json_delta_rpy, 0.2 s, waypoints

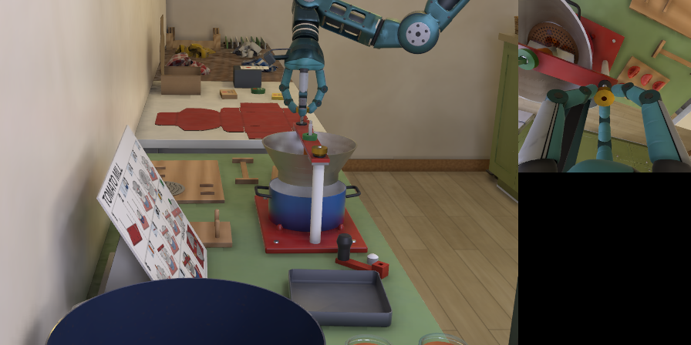R 528 -59 997, 0 1 -100, -13 -99 -1, 24, tips 0 -21 152, 18 10 152, -17 10 151. Base. Camera 749 1605 1356, -7 -95 -30, -100 7 2

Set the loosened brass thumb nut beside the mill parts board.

{"arm": {"position": {"x": -0.4, "y": 0.2, "z": 19.9}, "rotation": {"roll": 0.0, "pitch": -0.1, "yaw": -2.1}, "grip": 0.06, "thumb": {"thumb_x": 0.0, "thumb_y": 22.1, "thumb_z": -11.3}, "index": {"index_x": -25.4, "index_y": -14.9, "index_z": -16.1}, "middle": {"middle_x": 24.3, "middle_y": -13.6, "middle_z": -15.4}}}
